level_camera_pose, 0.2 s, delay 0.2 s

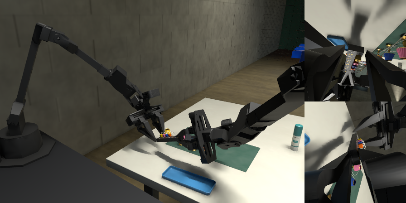R 86 364 679, -61 41 68, -25 -91 32, 11. L 21 393 746, 52 64 -57, 75 -1 66, 36. Camera 459, 0 33 94, 100 0 0
R521591420439541568475409532011 L505598436552564443575499566036

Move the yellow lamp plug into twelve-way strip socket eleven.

R521591420439541568475409532006 L504598437552564443573501568039
